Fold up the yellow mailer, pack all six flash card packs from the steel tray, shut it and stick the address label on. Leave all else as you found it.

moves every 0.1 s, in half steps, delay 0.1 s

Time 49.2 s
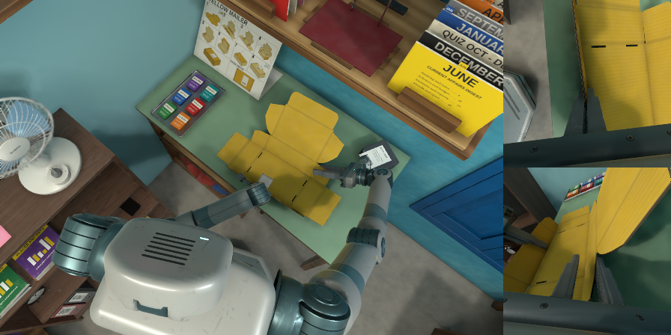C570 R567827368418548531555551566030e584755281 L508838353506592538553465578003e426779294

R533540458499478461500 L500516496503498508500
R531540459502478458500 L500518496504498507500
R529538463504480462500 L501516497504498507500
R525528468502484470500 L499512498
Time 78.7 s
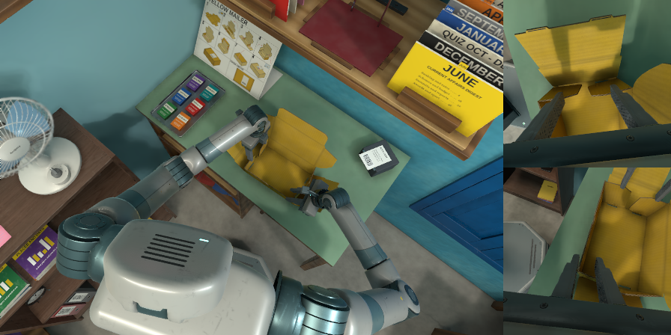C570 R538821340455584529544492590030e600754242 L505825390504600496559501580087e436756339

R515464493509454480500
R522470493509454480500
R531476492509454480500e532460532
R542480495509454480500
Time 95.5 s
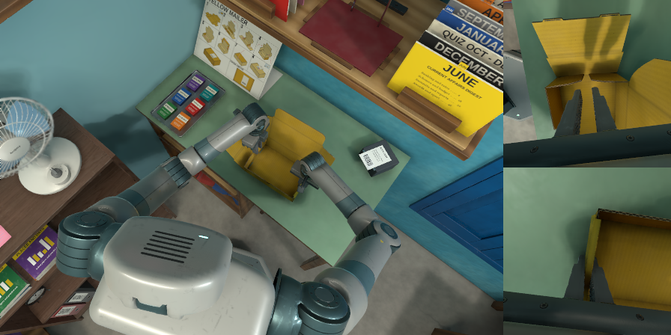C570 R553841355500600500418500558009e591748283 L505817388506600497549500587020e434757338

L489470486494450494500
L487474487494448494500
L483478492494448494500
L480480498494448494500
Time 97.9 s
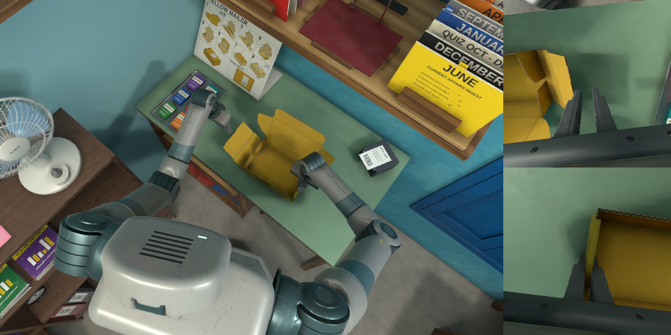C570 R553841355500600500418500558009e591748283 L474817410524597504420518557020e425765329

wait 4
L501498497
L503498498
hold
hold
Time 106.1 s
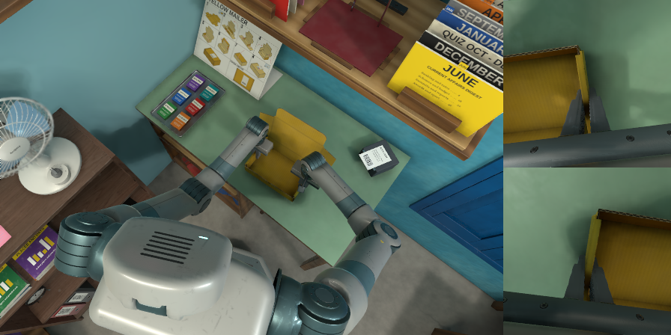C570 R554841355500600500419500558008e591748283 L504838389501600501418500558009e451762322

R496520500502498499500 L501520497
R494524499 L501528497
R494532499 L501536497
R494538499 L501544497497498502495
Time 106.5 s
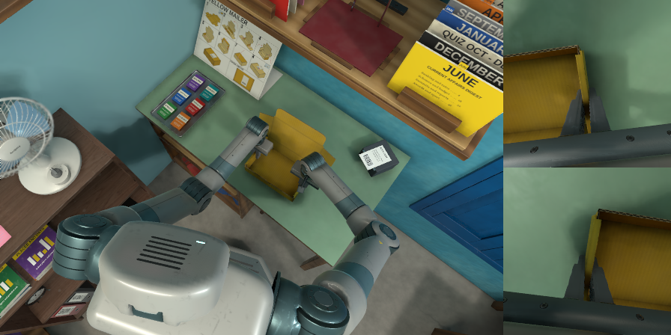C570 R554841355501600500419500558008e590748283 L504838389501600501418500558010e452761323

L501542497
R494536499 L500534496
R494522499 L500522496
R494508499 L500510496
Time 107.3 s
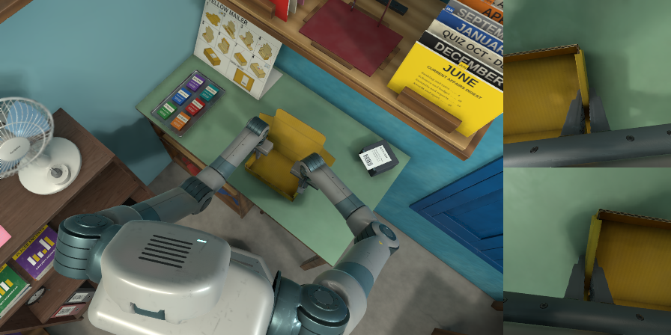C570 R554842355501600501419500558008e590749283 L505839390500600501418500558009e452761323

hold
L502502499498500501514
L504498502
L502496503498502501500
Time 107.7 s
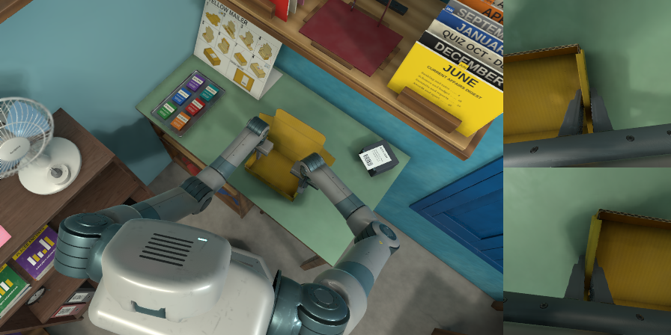C570 R554842355501600501419500558008e590749282 L505840389500600500419500558023e452761323

hold
hold
hold
hold
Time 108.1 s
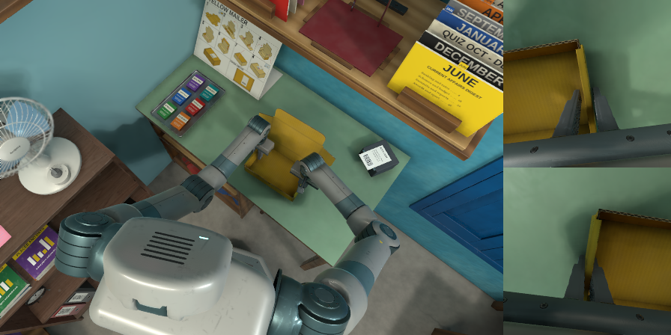C570 R554842355501600501418500558008e590748282 L505839390499600500419500559023e453760324

hold
hold
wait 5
L494458499
L495420496500498500500
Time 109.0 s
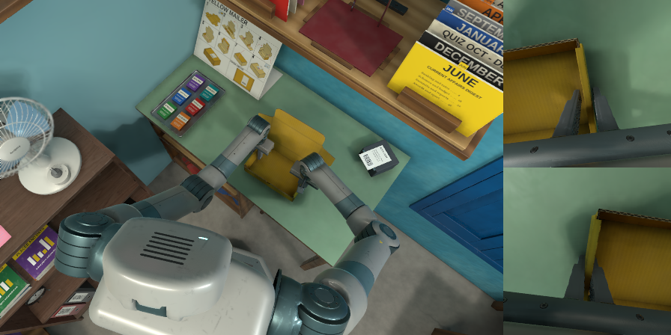C570 R553842355501600501418500558008e590748282 L505839390499600500419500559023e453760324

L497396495
L502402492500498500500
L512430485
R501504494496500498515 L522462482
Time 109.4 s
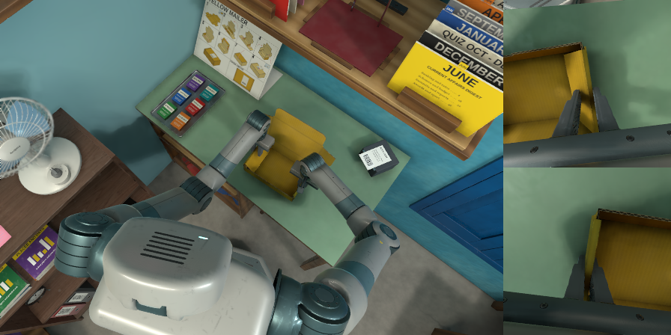C570 R553842356500600502418499558008e590749282 L505827389500600500418500558023e452761323

R501500494496500498514 L522494482
R502492499497502499500 L511514488
R500488500500502500497 L505526492
L498528497
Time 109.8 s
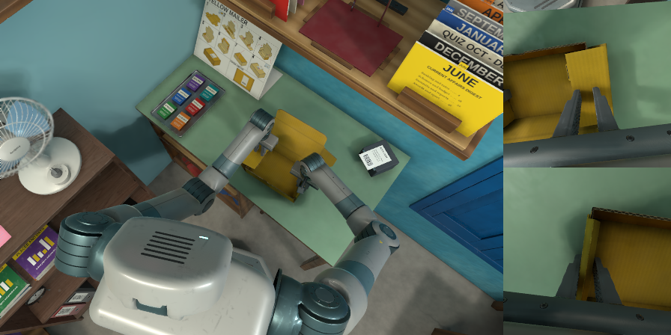C570 R554842355500600500418500558023e590749282 L508823387500600500418500558023e454761321

R497494499500500500500 L496524498
hold
R498500501
L491520501
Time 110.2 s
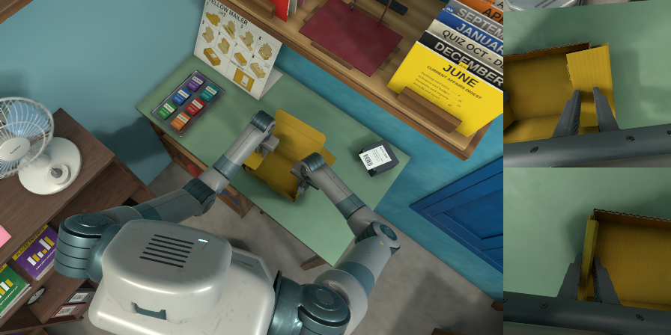C570 R553841355500600501419500558020e590748282 L509824386500600500419500558023e454760321

R499498503499500498503
hold
hold
R500498500
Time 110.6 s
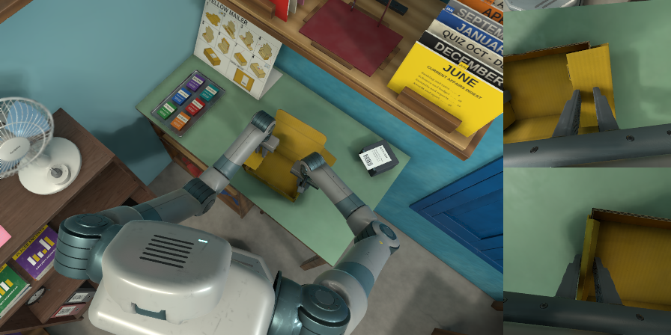C570 R553841355500600500419500558023e590748283 L509824386500600500419500558023e455760322

hold
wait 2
R502490499e508492502
R501482497e513488501
R503478498
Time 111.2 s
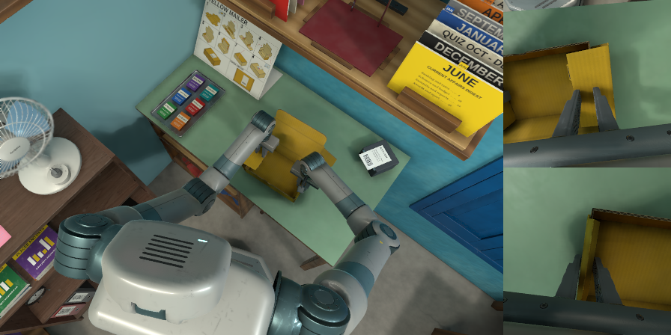C570 R554841355501600500419500558023e590748283 L509824387500600500419500558023e455760322

R503478498500500500489 L491514501
R504482495 L493482497502500499500
R502486496500498500493 L496448493502504496477
R502488496 L504426483505510490500
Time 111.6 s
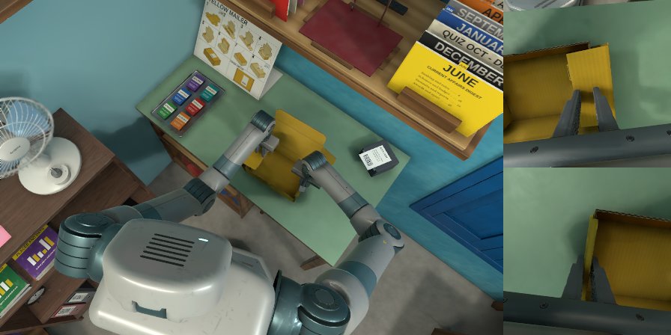C570 R555838355500600500418500558009e592746283 L509824387500600500419500558023e454761321

R498486497 L510420470509516485500
L516440457512522478500
R498494497 L521458451515528472500e452538457
R499500498 L525474446516532469500e437542459
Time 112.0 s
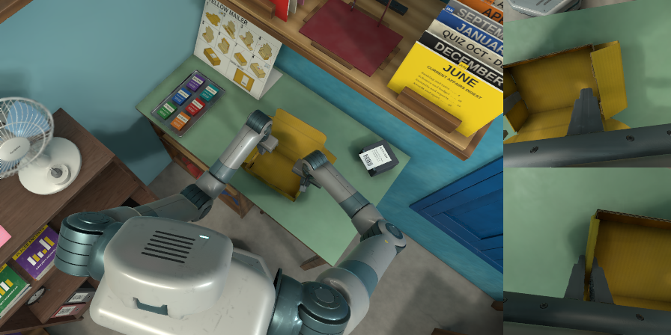C570 R555836354501600500418501557009e593746282 L511813383509599505424504565000e452764317

L528480442516534466500e430540457
R497502499 L528482440516534466500e436538451
L529480437516534466500
L532482438516534466500
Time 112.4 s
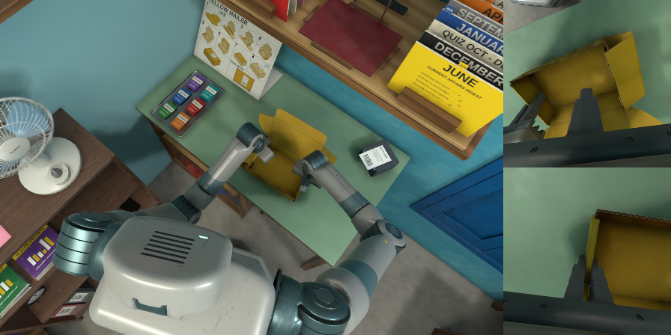C570 R555837354501600500418501557009e593746282 L515810374528596510438510578000e441771310

L534484438518534465500
L541490441518534465500
L546494442518532465500
L552500444516532466500
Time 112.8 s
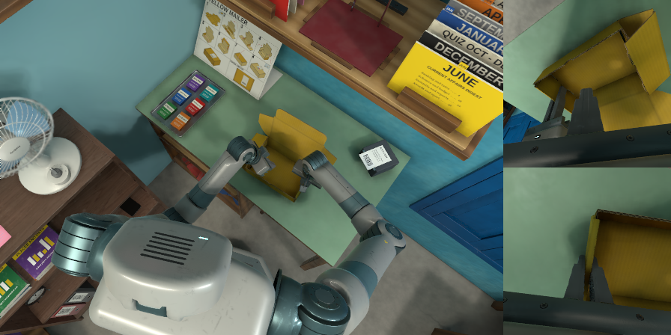C570 R555837354501600500418501557009e593746282 L521808365547588512456511589000e433776301

L558506442516534466500
L562510444518534465500
L567514446518534465500
L570514446518534465500
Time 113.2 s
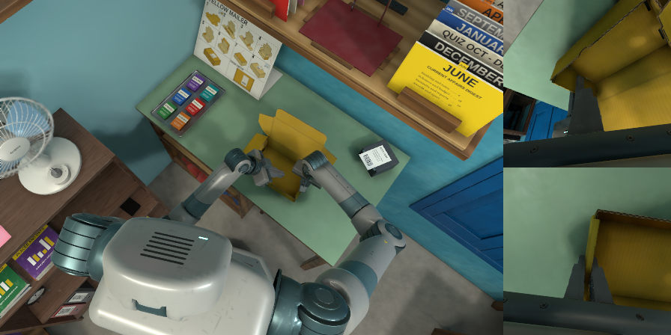C570 R555837354501600500418501557009e593746282 L530809356564577509474509596000e427778295

L569516447518532465500
L565520450516530469500e490504492
L559524456513526473500e498502497
L548532467511518479500e507500500
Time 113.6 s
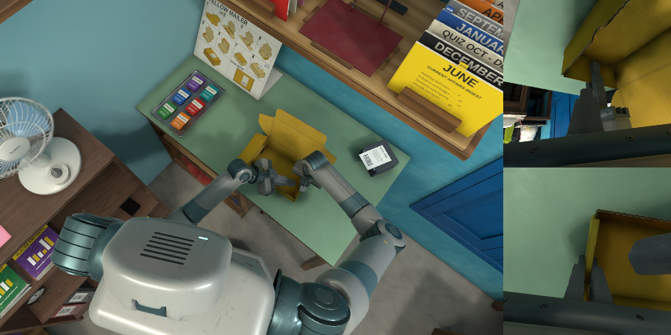C570 R555837354501600500418501557009e593746282 L541812348577564503493503600000e424779292

L538536481506512487500e512498504
L522530491
hold
hold
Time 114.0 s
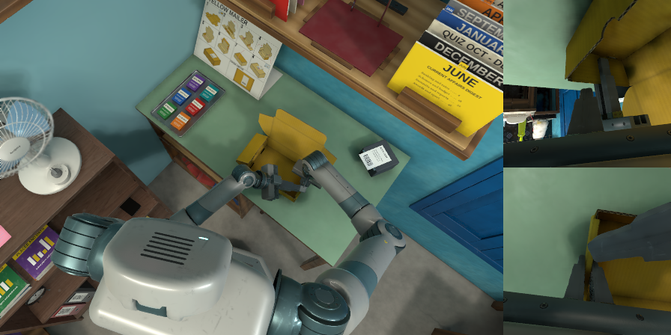C570 R555837354501600500418501557009e593746282 L547817345582558500500500600000e425779292

hold
hold
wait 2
R497504499 L499510498
R497510499 L501520497
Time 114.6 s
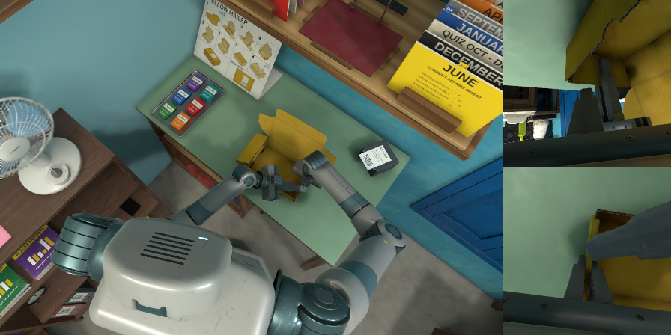C570 R555837354501600500418501557009e593746282 L548818345582558500500500600000e426779292

R497512499 L501526497502498499500
R497508499 L499524498
R499504498 L499524498
R499504498 L499520498
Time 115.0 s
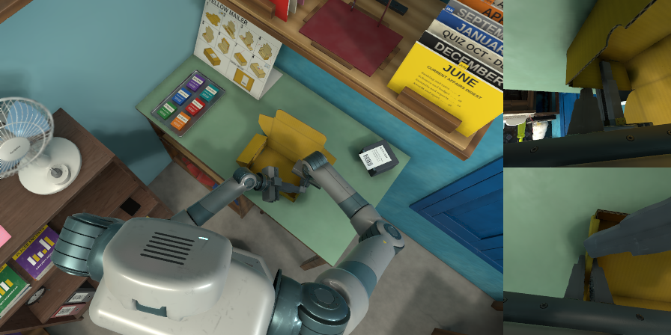C570 R555838354500600500418500557009e593746282 L548822345582557501499500600000e426779292

R499510498 L499520498
R499514498 L499520498498500501500
R499518498
R499522498
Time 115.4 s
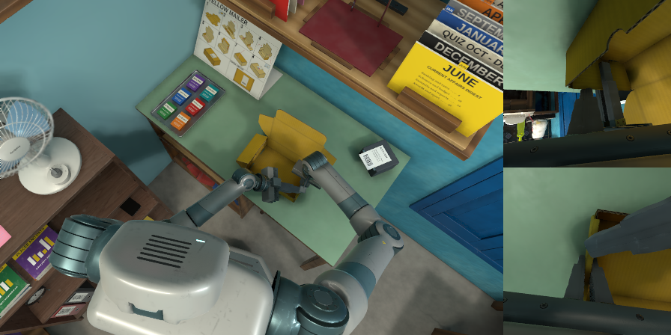C570 R555838354500600500418500557009e592746283 L548822345583556501499500600000e426779292

R499524498
hold
hold
hold
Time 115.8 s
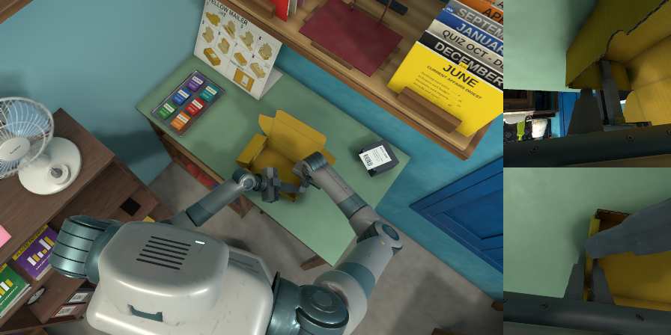C570 R555839354501600500418500557009e592747283 L548822345583556501499500600000e426779292

hold
hold
hold
R498514497
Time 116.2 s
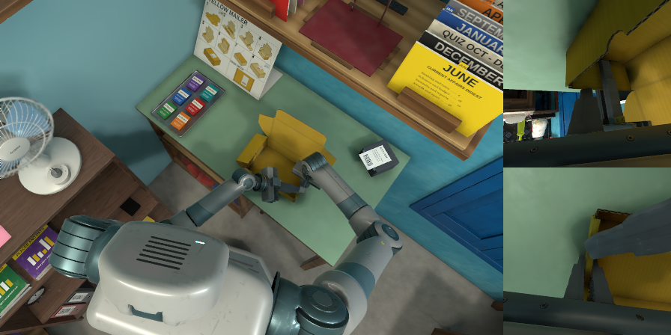C570 R555840354501600500418500557009e592747283 L548822345583556501499500600000e426779292

hold
hold
R498516497 L501522497
R498518497499500498500 L501526497
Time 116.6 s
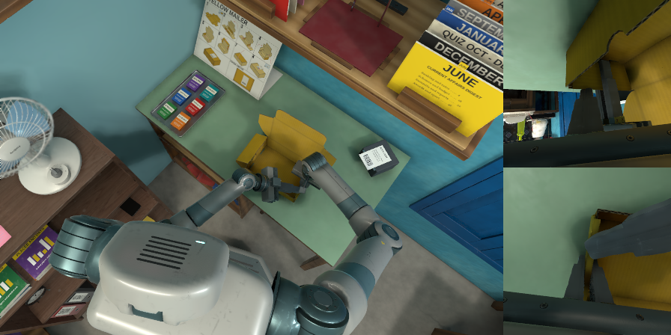C570 R555840354501600500418500557009e592747283 L548822345583556501499500600000e426779292

R500520496498500497500 L501530497
L501534497
R500520496
R500520496496500498500
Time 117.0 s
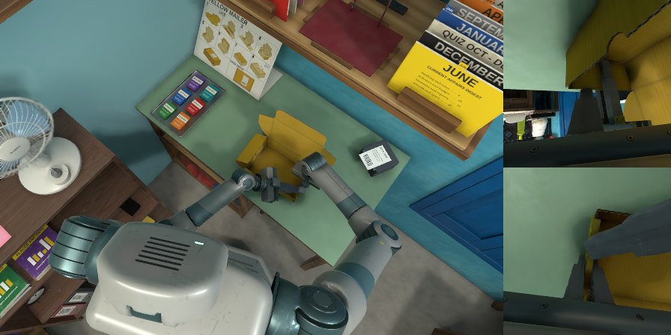C570 R555840355501600500418501557009e591747283 L548822345584555501499500600000e425779292

L502534496
hold
hold
hold
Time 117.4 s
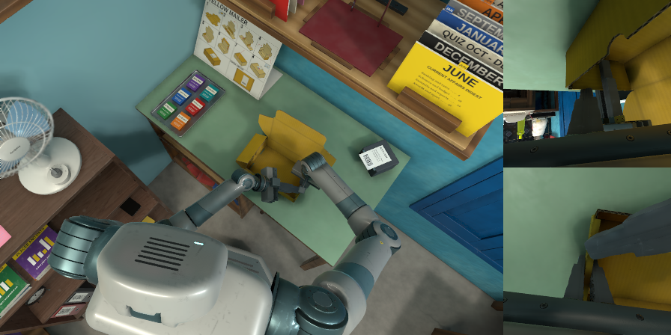C570 R555840354502600500418501557009e591747283 L548822345584555501499500600000e425779292

hold
hold
R500518496 L502538496
L502542496
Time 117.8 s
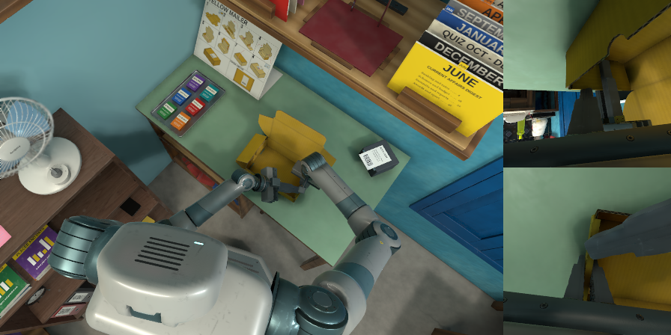C570 R555840354502600500418501557009e591747283 L548822345584555501499500600000e425779292

R500520496 L502546496
L502548496
L502548496
hold
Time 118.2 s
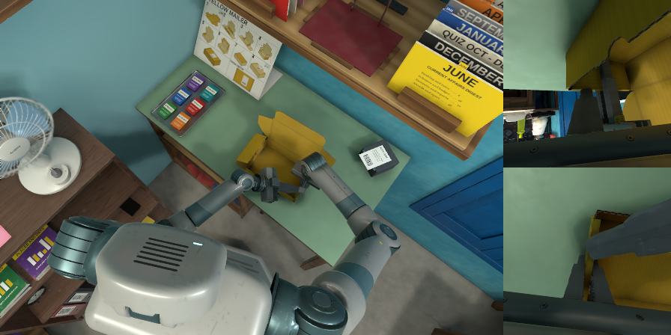C570 R555841354502600500418501557009e591747283 L548823345584554501499500600000e425779293

hold
hold
hold
hold
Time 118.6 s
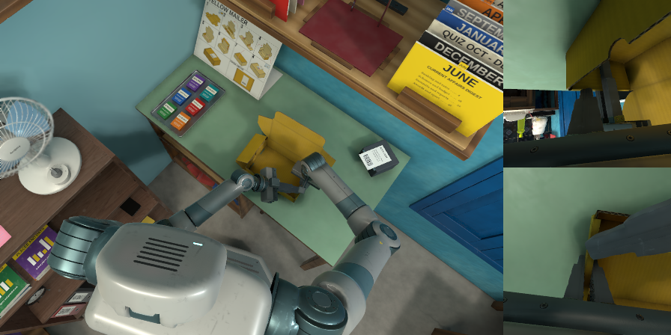C570 R555841354502600500418501557009e591747283 L548823345585553501499500600000e425779293

R500508496500500500500
R501498497501500502500
R501496497
R501496497498500501515
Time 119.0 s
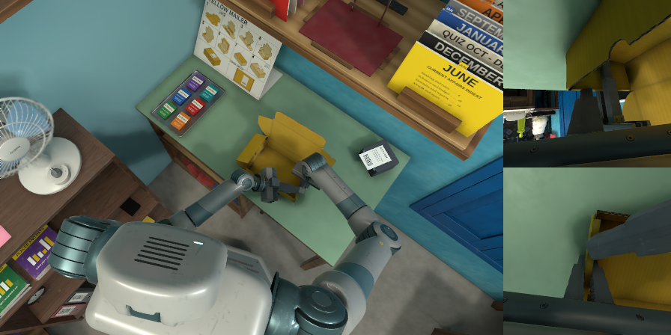C570 R555841354501600501418500557009e591747283 L548823345585553501499500600000e425779293

R501494497
R499492498
hold
hold
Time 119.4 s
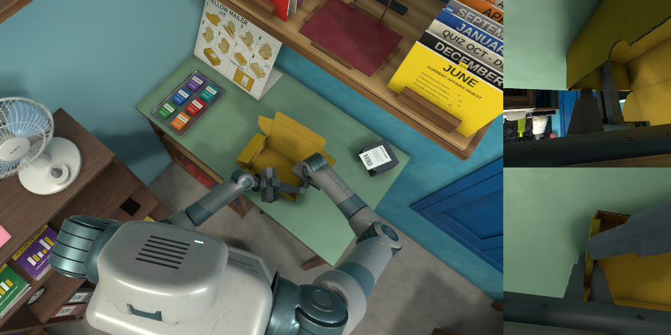C570 R555841354500600501418500557009e592747282 L548823345585553500499501600000e425779293

R502492499
hold
R503502501500500500500
hold
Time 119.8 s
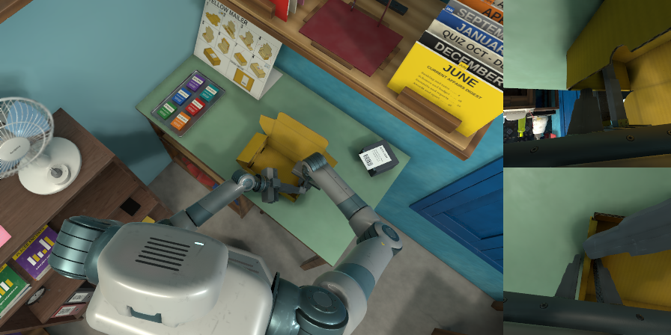C570 R555839354501600500418500557024e592747282 L549823344585553500499500600000e425779293

hold
hold
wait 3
R504504502
hold
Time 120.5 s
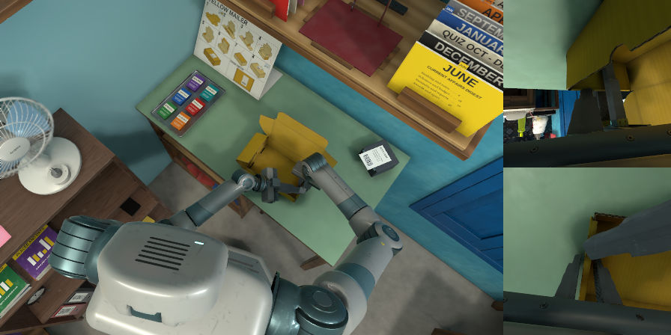C570 R555840354501600500418500557024e592747282 L549823344585553500499500600000e425779293

L496546498
hold
hold
L496536498
L496524498
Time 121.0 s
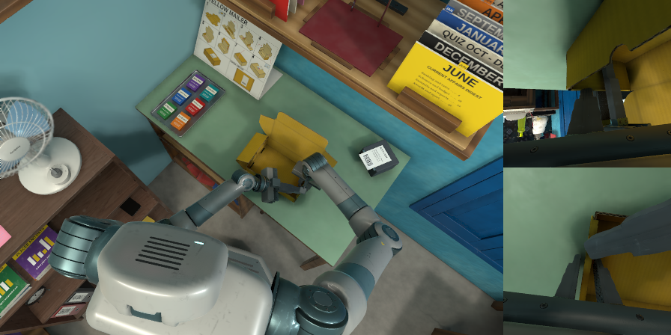C570 R555840354501600500418500557024e592747282 L549823344585553500499500600000e425779293

L496514498
L498502497
L500492496
L500484496
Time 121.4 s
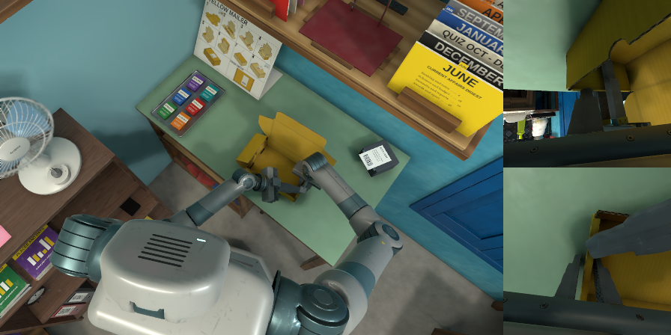C570 R555840354500600500418500557024e592747282 L548823345583555500499501600000e425779292

L500476496
L498472497
L498478497
hold
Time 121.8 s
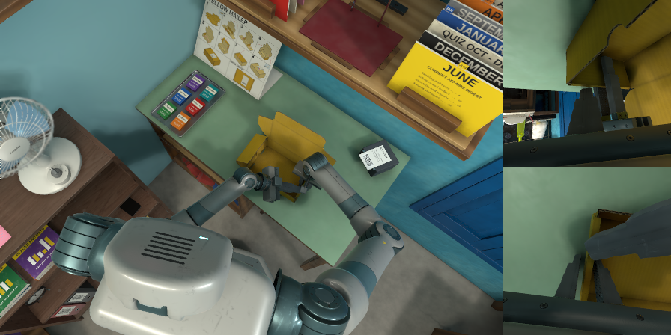C570 R556840354500600500418500557024e592747282 L549820344582557501499500600000e426779292

hold
hold
hold
R497498499500500500483 L455482507e471502499
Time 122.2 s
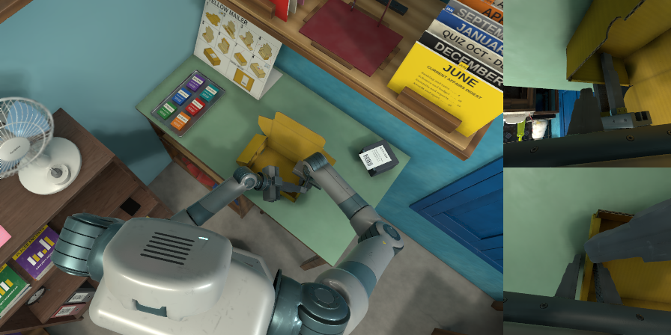C570 R556840354500600500418500557024e592747282 L549819344582557501499500600000e426779292

R494498499 L415468516498498501500
R493498500 L388460525492496503500
R492498498500498500500 L390460532484492505500
R494500499 L407466540475486509500
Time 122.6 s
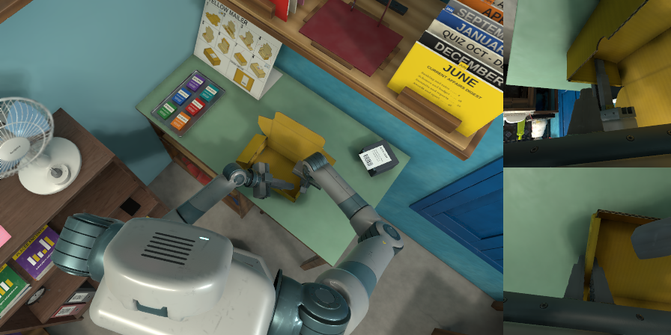C570 R555840354500600500418500557009e592747282 L537814347581558501498502600000e418780291

R497504499 L424472545467480511500
L437476549464476513500
L440478552460474516500e505492537
L442480551457474515500e509490541
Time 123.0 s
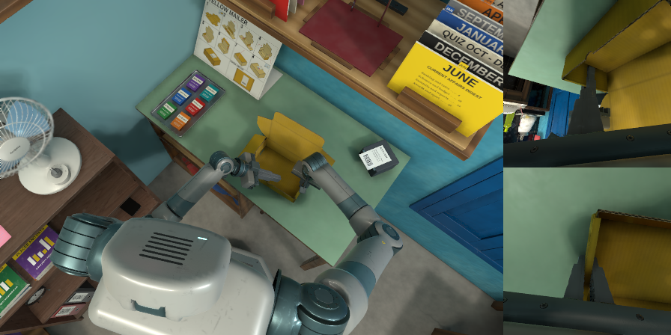C570 R555840354500600500418500557009e592747282 L525810354578563499487518597000e412779296

L443480552457474515500e513488546
L444480554457474515500
L444480554458474517500
L444484557458472517500
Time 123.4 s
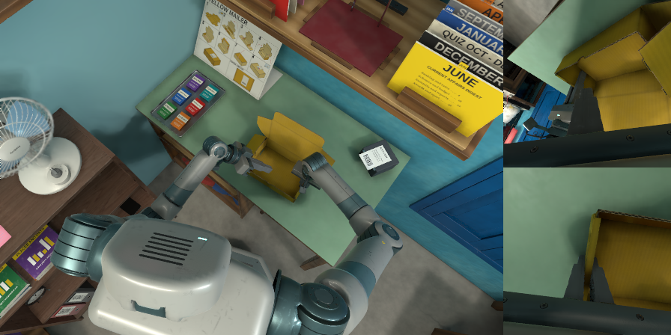C570 R555840354500600500418500557009e592747282 L516807363573568494471538588000e413777302

L442490562457472518540
L443498571457472518540
L442506581457474515540
L443518590457474515520
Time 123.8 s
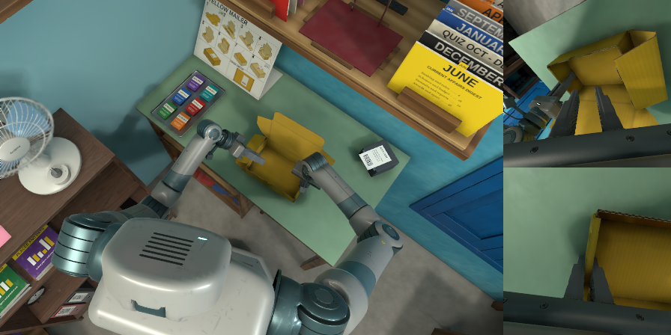C570 R555840354500600500418500557009e592747282 L508806373567573488454553571041e415774311

L443528597460474516500
L450538590464476513500
L461550577470480512500
L475566554479486508500
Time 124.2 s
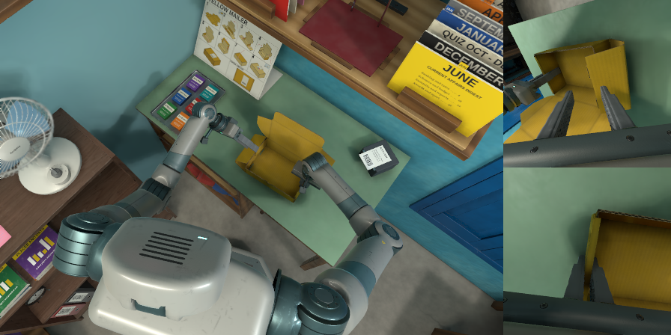C570 R555840354500600500418500557009e592747282 L500811388564575481442563552051e417768324

L489576531488490507500
L504576507
L517568489502498506500
L533544477506498510500
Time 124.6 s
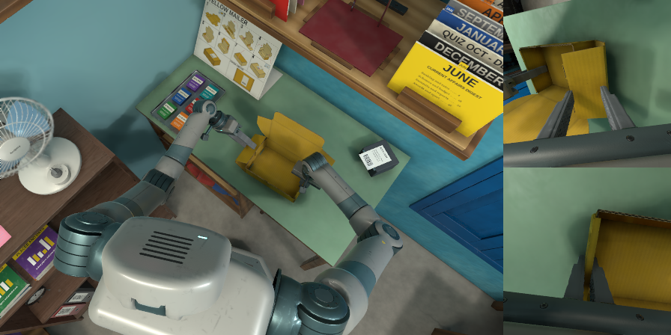C570 R555840354500600500418500557009e592747282 L498822393562575478437564543051e420764331

L545524467510500515500
L558516457514500522500
L563514453516502525500
L556516458513500520500
